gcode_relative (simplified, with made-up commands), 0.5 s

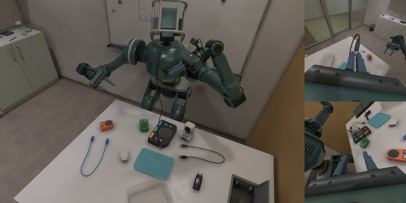R 348 -228 223, -8 90 -43, 90 -12 -42, 47. L 429 184 493, 62 -64 -45, -76 -64 -12, 6. Base. Camera 1086 403 907, -70 -32 -64, -44 90 3

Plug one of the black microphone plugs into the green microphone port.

T1 G91 G1 X13.3 Y-53.6 Z-42.9 A-18.0 B3.6 C9.4 S31.6
T2 G91 G1 X-7.4 Y-111.4 Z-36.7 A1.5 B7.0 C-4.6 S0.0
